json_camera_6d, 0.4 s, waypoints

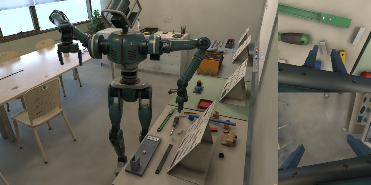R -407 -176 1320, 4 89 46, 98 5 -17, 110. L 304 126 1611, 2 90 43, 49 -38 78, 34. Base. Camera 925, -3 -89 -46
{"right": {"position": [-0.407, -0.176, 1.320], "rotation": [0.176, -0.461, 0.870, 0.984, 0.050, -0.172], "gripper": 0.110}, "left": {"position": [0.304, 0.126, 1.611], "rotation": [-0.869, -0.196, 0.453, 0.494, -0.382, 0.781], "gripper": 0.034}, "base": [0.000, 0.000, 0.000]}

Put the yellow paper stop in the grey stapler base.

{"right": {"position": [-0.407, -0.176, 1.319], "rotation": [0.176, -0.460, 0.870, 0.984, 0.051, -0.172], "gripper": 0.110}, "left": {"position": [0.378, 0.111, 1.646], "rotation": [-0.984, -0.049, 0.170, 0.173, -0.465, 0.868], "gripper": 0.034}, "base": [0.000, 0.001, 0.000]}
